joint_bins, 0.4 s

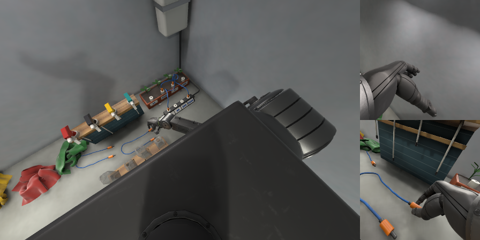R joints 4 12 -34 76 30 -28 12, 437 -23 31, -4 41 -91, 97 24 6, 4, tips 14 26 105, 14 48 106, 6 38 53, -8 35 48, -18 35 44. L joints 47 95 -6 143 61 -67 139, 434 282 710, 77 -56 -31, -60 -80 -3, 81, tips 13 10 103, 18 -89 104, 3 -89 105, -11 -90 102, -24 -88 86. Torso joints 916. Base. Head -34 66. Camera 102 -31 783, 34 -23 -91, -56 -83 0

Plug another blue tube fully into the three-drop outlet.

118 173 126 152 169 135 117 0 128 131 127 128 125 126 128 128 128 128 129 127 128 128 128 129 129 126 128 128 130 128 255 128 128 128 128 128 128 128 128 128 128 128 128 128 128 128 128 128 128 128 128 128
